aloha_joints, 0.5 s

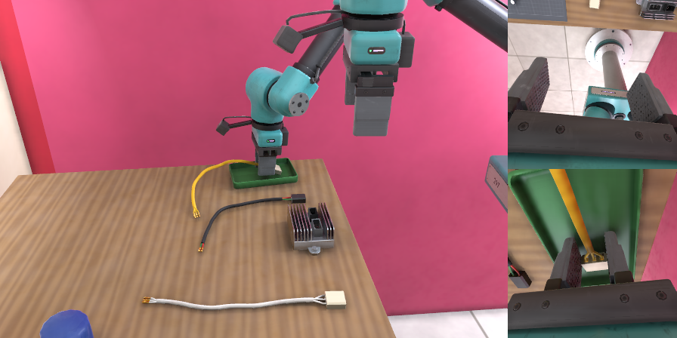R joints -12 52 92 -31 40 23, 705 -127 26, 7 1 -100, 24 -97 0, 30. L joints -11 16 101 -21 69 19, 550 291 328, 0 0 -100, 0 -100 0, 94. Camera 640 866 548, 8 -88 -47, -100 -7 -3
[-0.191, 0.272, 1.756, -0.369, 1.206, 0.340, 1.00, -0.212, 0.916, 1.606, -0.548, 0.699, 0.395, 0.32]

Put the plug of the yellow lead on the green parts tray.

[-0.191, 0.273, 1.756, -0.368, 1.206, 0.339, 1.00, -0.210, 0.924, 1.599, -0.551, 0.695, 0.395, 0.30]
